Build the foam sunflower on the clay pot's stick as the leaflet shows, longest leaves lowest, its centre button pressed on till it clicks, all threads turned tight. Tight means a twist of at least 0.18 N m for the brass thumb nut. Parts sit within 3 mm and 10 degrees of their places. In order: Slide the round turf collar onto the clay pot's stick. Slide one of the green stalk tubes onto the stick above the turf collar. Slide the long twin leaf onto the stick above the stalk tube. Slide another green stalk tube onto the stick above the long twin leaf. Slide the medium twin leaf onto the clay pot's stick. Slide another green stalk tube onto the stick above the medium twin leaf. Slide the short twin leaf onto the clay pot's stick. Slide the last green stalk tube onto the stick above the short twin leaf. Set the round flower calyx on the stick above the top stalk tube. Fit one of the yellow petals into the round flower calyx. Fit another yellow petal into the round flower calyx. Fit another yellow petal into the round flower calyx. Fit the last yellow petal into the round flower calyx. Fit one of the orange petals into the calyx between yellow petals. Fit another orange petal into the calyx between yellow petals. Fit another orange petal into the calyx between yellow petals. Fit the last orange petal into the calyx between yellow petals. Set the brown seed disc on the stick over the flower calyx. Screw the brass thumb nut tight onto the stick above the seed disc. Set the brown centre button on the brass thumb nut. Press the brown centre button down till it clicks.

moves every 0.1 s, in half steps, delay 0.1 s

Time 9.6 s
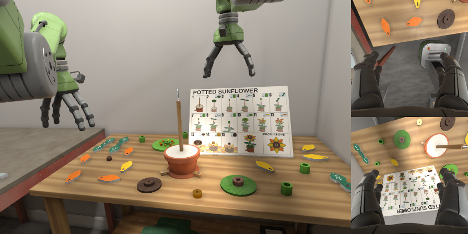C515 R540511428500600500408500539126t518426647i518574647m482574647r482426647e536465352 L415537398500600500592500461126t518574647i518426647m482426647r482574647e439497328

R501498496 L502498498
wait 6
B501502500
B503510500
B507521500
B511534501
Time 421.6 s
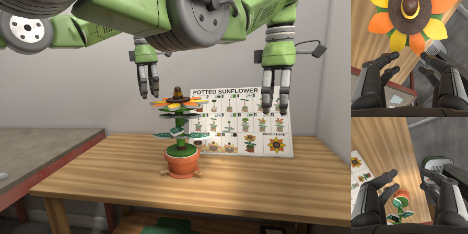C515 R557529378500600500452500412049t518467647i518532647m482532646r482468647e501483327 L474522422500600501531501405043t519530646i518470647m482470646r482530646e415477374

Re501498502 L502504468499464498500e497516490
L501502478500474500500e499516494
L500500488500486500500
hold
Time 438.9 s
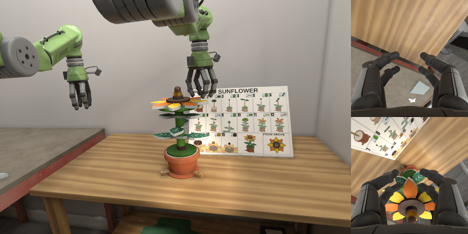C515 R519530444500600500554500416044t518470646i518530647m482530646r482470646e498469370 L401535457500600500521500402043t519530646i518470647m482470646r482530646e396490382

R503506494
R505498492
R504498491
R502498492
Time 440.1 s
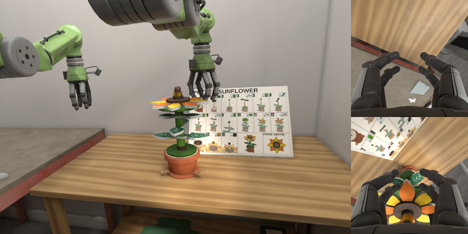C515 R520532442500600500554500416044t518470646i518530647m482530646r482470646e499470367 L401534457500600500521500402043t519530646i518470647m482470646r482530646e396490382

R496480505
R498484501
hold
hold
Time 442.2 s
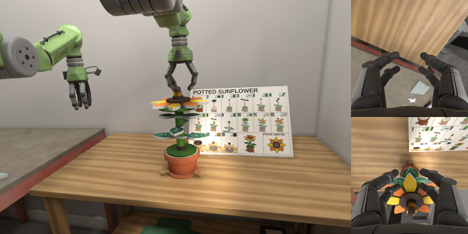C515 R502523455500600500598500478044t518470646i518530647m482530646r482470646e491461378 L401535457500600500521500402043t519530646i518470647m482470646r482530646e396490382

hold
hold
R501498495
hold
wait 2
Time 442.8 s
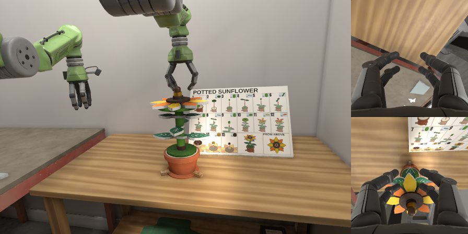C515 R502523455500600500597500478044t518470646i518530647m482530646r482470646e491461378 L401534457500600500521500402043t519530646i518470647m482470646r482530646e396490382

R501508497
R501520497
R500528496
R501528497
R501528497
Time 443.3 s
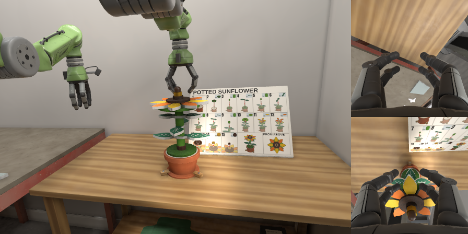C515 R502527455500600500597500478044t518470646i518530647m482530646r482470646e491463378 L401534457500600500521500402043t519530646i518470647m482470646r482530646e396490382

R501522497
R503514494
R506504494
R507500496
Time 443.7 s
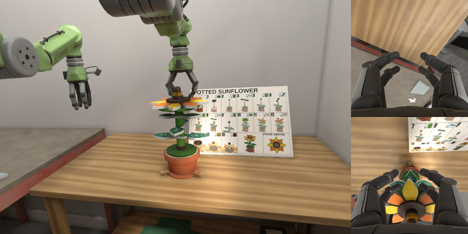C515 R502532455500600500597500478044t518470646i518530647m482530646r482470646e491465378 L401534457500600500521500402043t519530646i518470647m482470646r482530646e396490382

R507498496
R507498496
R507498496
hold
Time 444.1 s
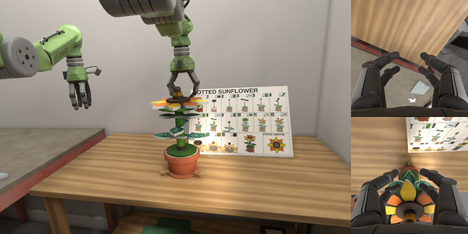C515 R503532455500600500597500478044t518470646i518530647m482530646r482470646e492465378 L401534457500600500521500402043t519530646i518470647m482470646r482530646e396490382

R504498495
R506498494
R506498494
R501494497501500502500
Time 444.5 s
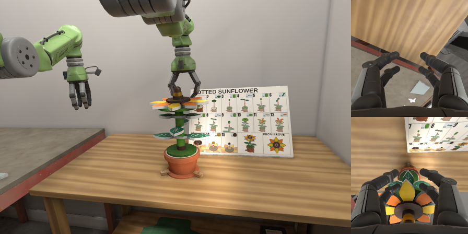C515 R504532455500600500597500478044t518470646i518530647m482530646r482470646e492465378 L401534457500600500521500402043t519530646i518470647m482470646r482530646e396490382

R496488498
R493482500
R492480498
R495486496
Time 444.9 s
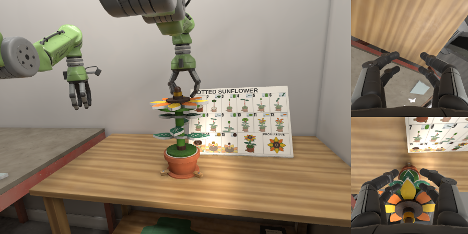C515 R504530455500600500597501478044t518470646i518530647m482530646r482470646e492465378 L401534457500600500521500402043t519530646i518470647m482470646r482530646e396490382

hold
hold
R501498497
R501494497
R503476494e500496500
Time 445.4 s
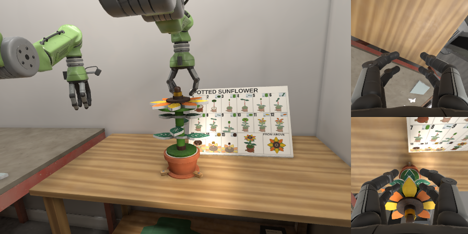C515 R503529455500600500597500478044t518470646i518530647m482530646r482470646e492464378 L401534457500600500521500402043t519530646i518470647m482470646r482530646e396490382

R506460487500502500500e503500494
R522462466500512500500e508514479
R536478446500520500500e514526461
R544490437500524500500
